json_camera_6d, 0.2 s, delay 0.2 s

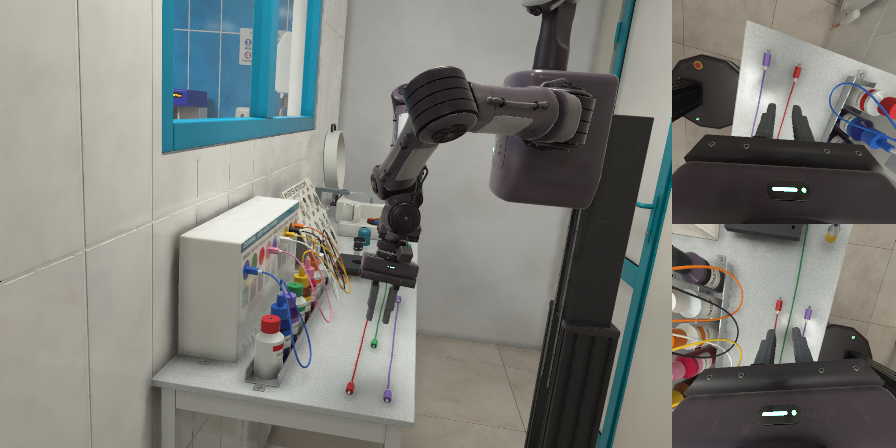R 155 92 1464, -19 81 55, 98 12 15, 23. L 86 187 1051, -21 97 8, -98 -21 -7, 23. Base. Camera 555, 8 -97 -22
{"right": {"position": [0.155, 0.092, 1.464], "rotation": [-0.055, -0.571, 0.819, 0.981, 0.123, 0.152], "gripper": 0.023}, "left": {"position": [0.086, 0.187, 1.051], "rotation": [0.050, 0.091, -0.995, -0.976, -0.206, -0.068], "gripper": 0.023}, "base": [0.000, 0.000, 0.000]}

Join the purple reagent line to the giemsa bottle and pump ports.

{"right": {"position": [0.178, 0.148, 1.485], "rotation": [0.155, -0.593, 0.790, 0.988, 0.113, -0.109], "gripper": 0.023}, "left": {"position": [0.103, 0.244, 1.031], "rotation": [-0.081, -0.172, -0.982, -0.985, -0.136, 0.105], "gripper": 0.023}, "base": [0.000, 0.000, 0.000]}
